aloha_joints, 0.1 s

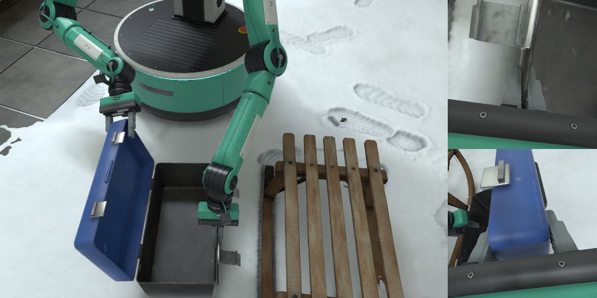R joints 33 16 -73 92 -23 -44 83, 610 84 296, 82 43 -38, 36 -90 -25, 55. L joints 35 24 -34 43 -150 46 30, 718 426 94, 39 11 -91, 36 -93 4, 4. Torso joints 166. Camera 1179 626 1076, -61 -24 -75, -37 93 1
[0.609, 0.427, -0.599, 0.747, -2.624, 0.807, 0.528, 0.04, 0.580, 0.284, -1.266, 1.607, -0.396, -0.764, 1.456, 0.50, 0.166]

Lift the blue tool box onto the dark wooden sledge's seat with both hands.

[0.601, 0.441, -0.593, 0.780, -2.611, 0.822, 0.530, 0.00, 0.587, 0.287, -1.266, 1.621, -0.382, -0.774, 1.445, 0.41, 0.167]
